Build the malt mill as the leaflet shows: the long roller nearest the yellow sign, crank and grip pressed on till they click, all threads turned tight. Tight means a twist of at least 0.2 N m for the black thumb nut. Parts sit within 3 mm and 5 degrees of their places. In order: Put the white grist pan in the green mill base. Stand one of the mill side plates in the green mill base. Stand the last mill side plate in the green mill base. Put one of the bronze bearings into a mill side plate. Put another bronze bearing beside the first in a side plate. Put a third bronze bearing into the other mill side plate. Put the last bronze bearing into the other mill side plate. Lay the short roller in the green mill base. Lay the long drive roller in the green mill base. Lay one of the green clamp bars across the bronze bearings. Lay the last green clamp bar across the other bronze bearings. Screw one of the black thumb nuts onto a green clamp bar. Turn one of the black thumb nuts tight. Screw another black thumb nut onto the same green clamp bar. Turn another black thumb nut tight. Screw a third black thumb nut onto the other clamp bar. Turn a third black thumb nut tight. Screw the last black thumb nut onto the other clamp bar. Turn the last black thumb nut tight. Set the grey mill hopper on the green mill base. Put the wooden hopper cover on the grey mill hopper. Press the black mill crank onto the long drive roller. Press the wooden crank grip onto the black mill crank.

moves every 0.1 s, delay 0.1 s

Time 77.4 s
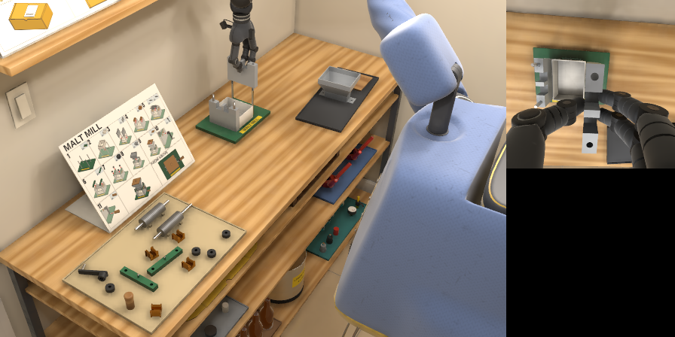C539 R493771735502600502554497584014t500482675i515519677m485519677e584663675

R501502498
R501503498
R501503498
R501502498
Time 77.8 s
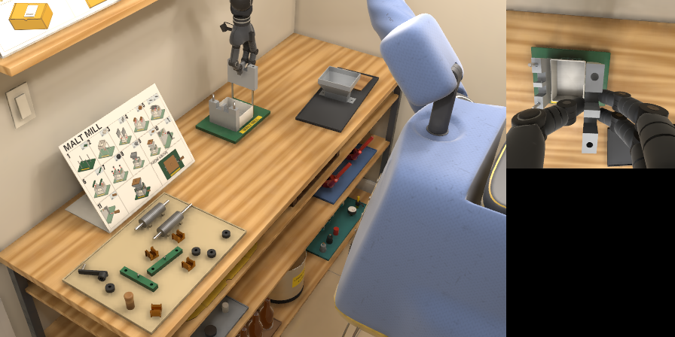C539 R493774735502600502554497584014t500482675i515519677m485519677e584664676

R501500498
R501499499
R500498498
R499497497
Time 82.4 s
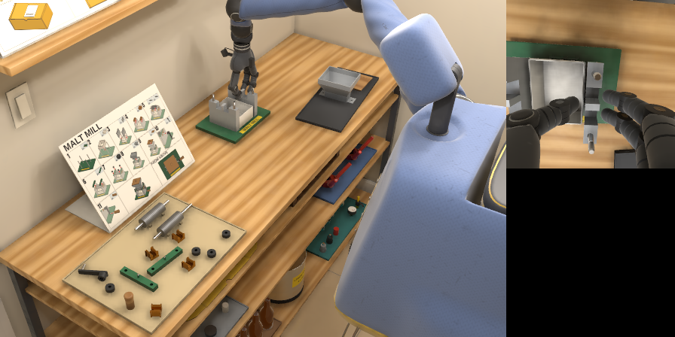C539 R493796735501600503554497584032t500472676i515527678m485527678e584676679

R494455464499493500500e504476495
R491467451499490499500
R489482441499487499500
R488494437499486499500
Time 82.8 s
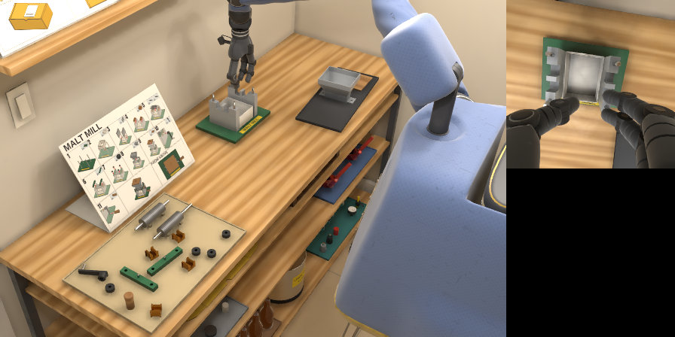C539 R491779721500600503546497589032t500472676i515527678m485527678e589664677

R489499436499486499500
R488502435499486499500
R488504434499487500500e490497496
R488506434498487500500e488497496
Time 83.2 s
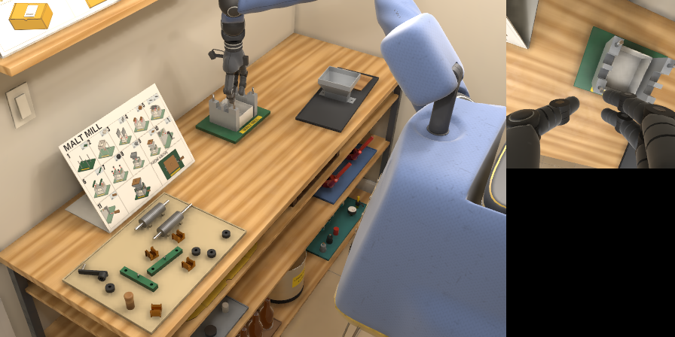C539 R486778695501600503526497596032t500472676i515527678m485527678e589660676

R489507436498486500500
R488508436498486500500
R488509435499486500500
R489509436499487500500e476501492
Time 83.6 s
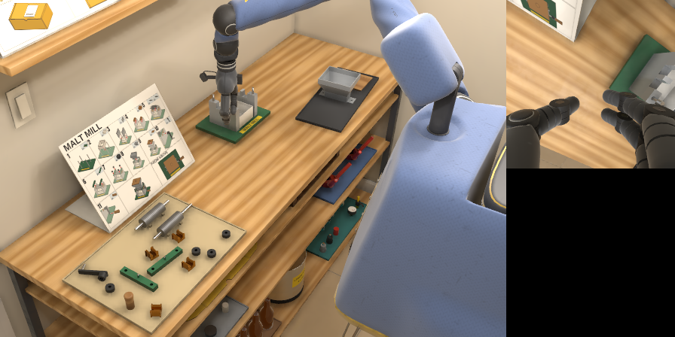C539 R481782667500600502506497600032t500472676i515527678m485527678e584658673

R490510436499487500500e473499490
R489510437499486500500
R489509438498486500500
R489510437498487500500
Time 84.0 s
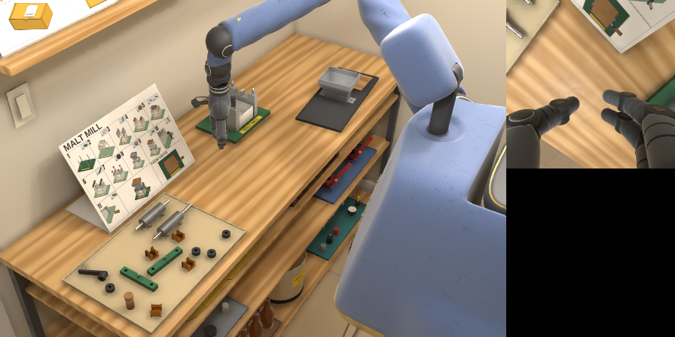C539 R477786640500600503485497599032t500472676i515527678m485527678e572657669

R489511437499487500500
R489511438499487500500e462502481
R489511437499487500500e462503480
R489511437499487500500e461507479
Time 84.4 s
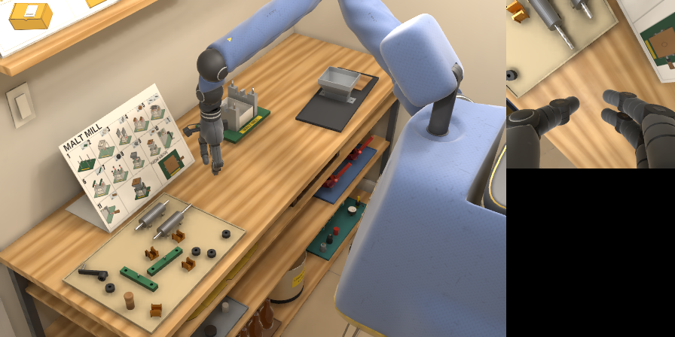C539 R472792613500600502466499594032t500472676i515527678m485527678e556658661

R489511437499486500500e460508477
R489511438499486500500e460508474
R489512438499487500500e460509472
R489512437499487501500e460509469
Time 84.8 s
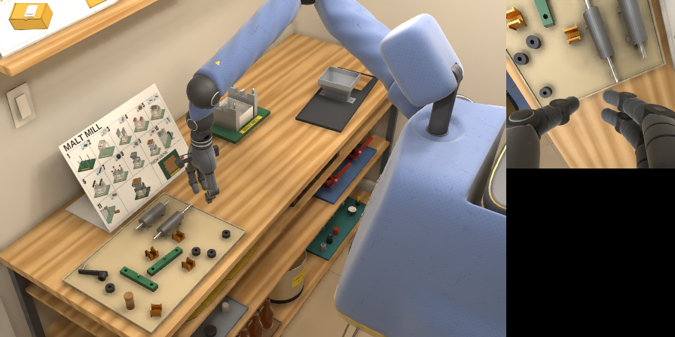C539 R467797586501600501447499585032t500472676i515527678m485527678e538659650

R489511437499487501500
R490512439499487500500
R490511441499487500500
R491510448499489501500
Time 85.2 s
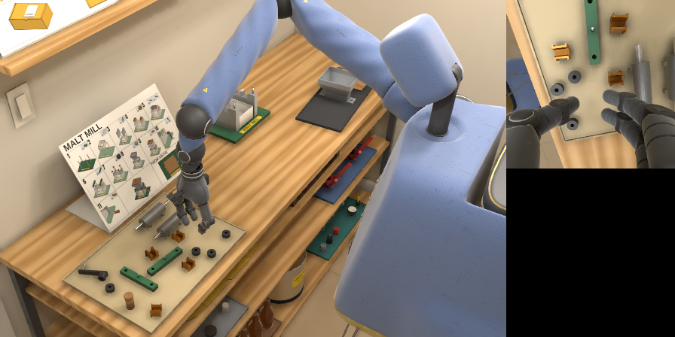C539 R463803559500600500432500573032t500472676i515527678m485527678e520663634

R493508458500491501500
R496505471500494500500
R498502482499496500500
R499500492
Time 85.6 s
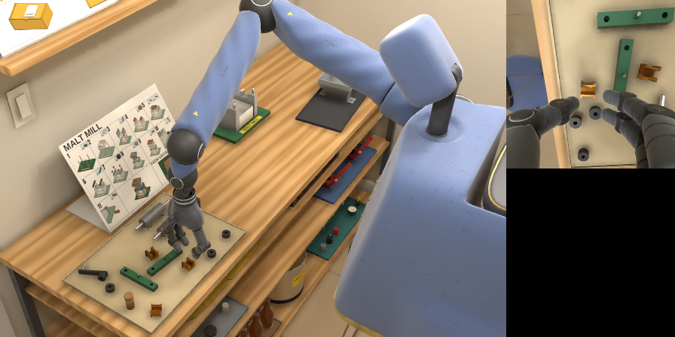C539 R459807541500600501422500563032t500472676i515527678m485527678e509666621

R500499497
hold
hold
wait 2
R501500500
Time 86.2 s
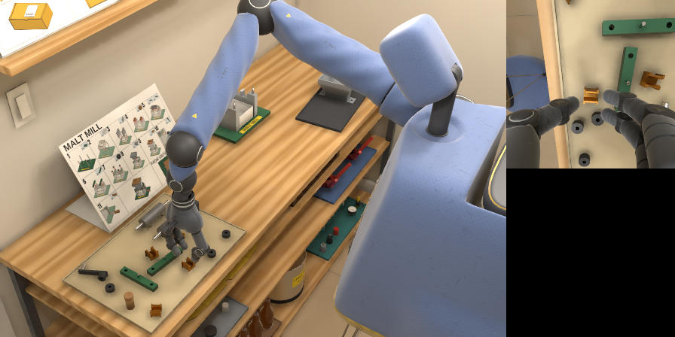C539 R459807539500600499421500561032t500472676i515527678m485527678e508667620

hold
hold
R500499499
hold
hold
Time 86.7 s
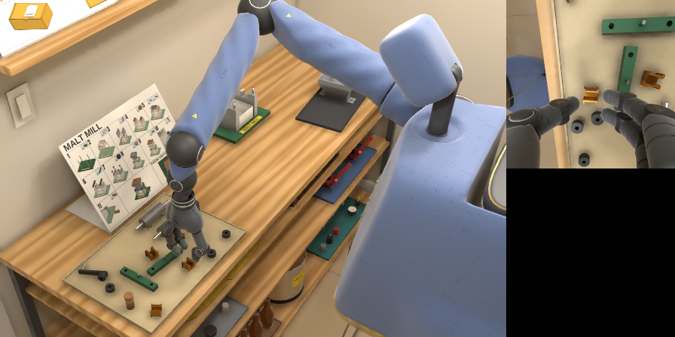C539 R459807539500600499421500561032t500472676i515527678m485527678e508667620

R500503498
R500508498
R500515499e495509496
R500518499e494511495
R500515499e496511499
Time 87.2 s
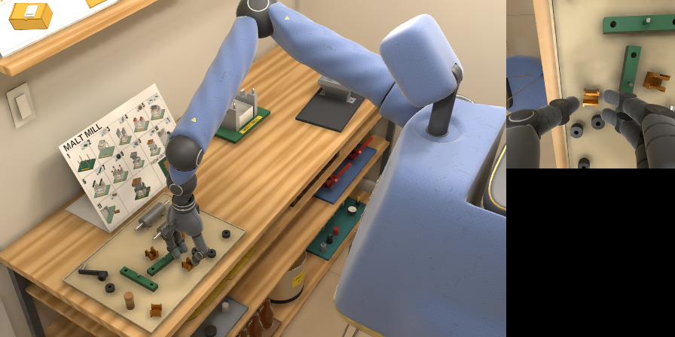C539 R459811539500600499421501561032t500472676i515527678m485527678e507669619

R500510499e497510500
R501505499e499507502
Re499504500
hold
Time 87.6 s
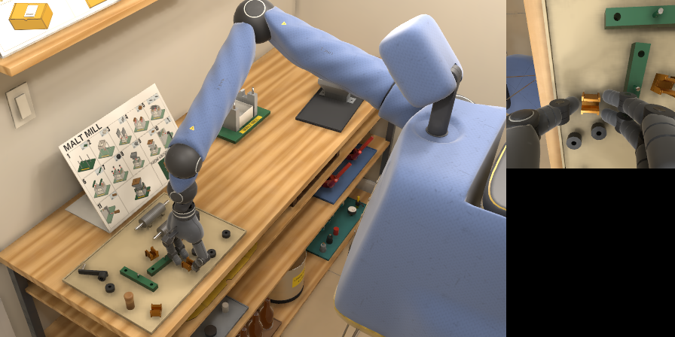C539 R459816539500600499421501561032t500472676i515527678m485527678e506672619

hold
Rt500504500i500497500m500497500
R500499499i500496500m500496500
Rt500504500i500496500m500496500
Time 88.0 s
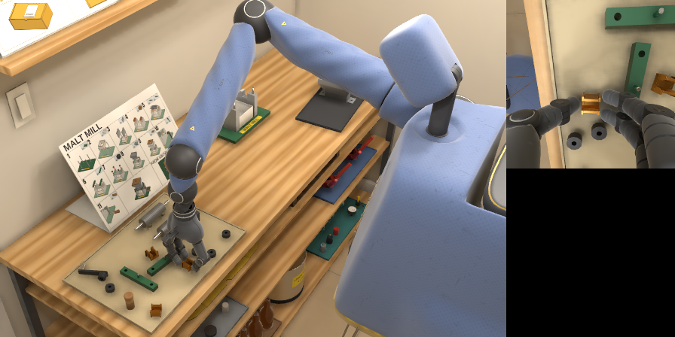C539 R459816539500600499421500561029t500474676i515525678m485526678e506672619

Rt500504500i500496500m500496500
Rt500504500i500496500m500496500
Rt500499500i500501500m500501500
Rt500506498i500496499m500496499
Rt500513495i500491497m500491497
